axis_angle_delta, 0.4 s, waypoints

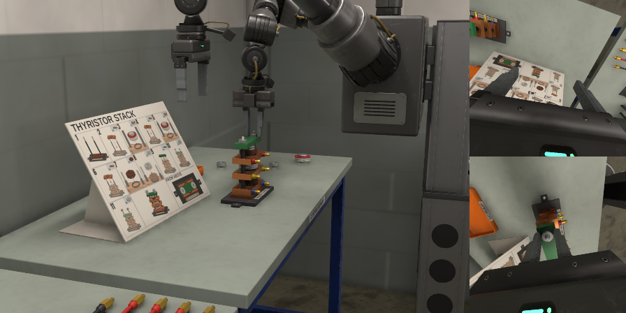R 413 -45 179, 0 0 -100, -100 2 0, 27. L 449 311 328, 0 0 -100, 0 100 0, 110. Base. Camera -77 1574 487, 31 -92 -22, -95 -32 0

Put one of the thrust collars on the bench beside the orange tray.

right position: 0.1 -0.1 0.7; gripper: 0.0
left position: 0.0 0.0 0.0
base: 0.0 0.0 0.0
